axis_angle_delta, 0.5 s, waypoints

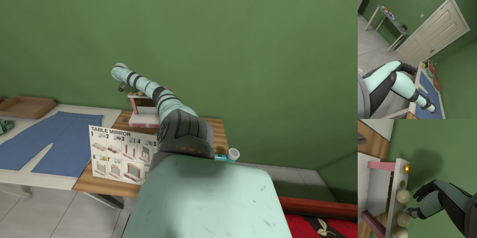R 383 -745 282, -58 -29 -76, 61 -77 -18, 27, tips 13 20 105, 18 59 106, 3 60 106. L 407 108 363, 48 -88 1, -84 -46 29, 81, tips 13 10 103, 18 -89 104, 3 -89 105. Base. Head -80 45. Camera 30 -82 721, 9 -70 -71, -98 -17 5

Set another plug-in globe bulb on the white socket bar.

right position: 0.1 0.0 0.3; rotation: -0.06 1.00 0.00 0.6; gripper: 1.2; thumb: 0.0 0.6 0.0; index: 0.0 -0.6 0.0; middle: 0.0 -0.6 0.0
left position: 0.0 0.0 0.0
base: 0.0 0.0 0.0
head: 0.1 0.0
